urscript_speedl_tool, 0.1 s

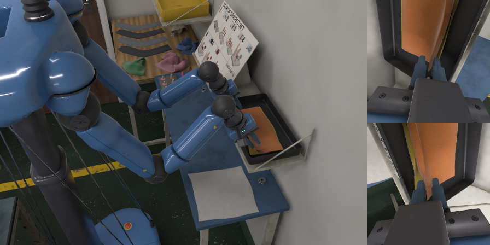R 216 851 814, 52 85 11, 82 -53 18, 16. L 177 852 1011, 52 85 12, -83 53 -18, 15. Base. Camera 1196, -3 68 74, 100 4 0

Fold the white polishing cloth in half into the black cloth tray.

speedl(in_tool([-0.007, 0.009, -0.059, -0.08, -0.02, -0.01]), a=5) # right
rq_move(210) # right
speedl(in_tool([0.001, -0.001, -0.064, 0.08, 0.01, -0.01]), a=5) # left
rq_move(213) # left
set_base([0.000, 0.000, 0.00])
